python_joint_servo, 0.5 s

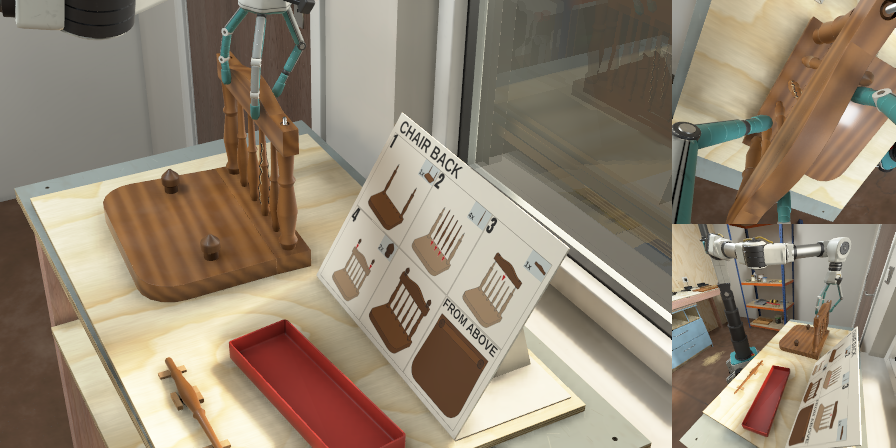R joints 66 69 -61 70 82 -95 -131, 524 -651 262, -3 5 -100, -64 77 6, 105, tips 0 -20 200, 68 39 199, -67 39 200. Torso joints 492. Base. Camera -964 -1198 1018, 81 23 -54, 27 -96 0
arm.servo_j([1.155, 1.201, -1.073, 1.219, 1.435, -1.650, -2.282])
arm.gripper.move(0.105)
arm.move_thumb(0.000, -0.020, 0.200)
arm.move_index(0.068, 0.039, 0.199)
arm.move_middle(-0.067, 0.039, 0.200)
torso.move(0.492)
base.move(0.000, 0.000, 0.000)

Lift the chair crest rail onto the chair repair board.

arm.servo_j([1.154, 1.202, -1.072, 1.220, 1.435, -1.649, -2.282])
arm.gripper.move(0.075)
arm.move_thumb(0.000, -0.002, 0.195)
arm.move_index(0.055, 0.032, 0.201)
arm.move_middle(-0.055, 0.031, 0.201)
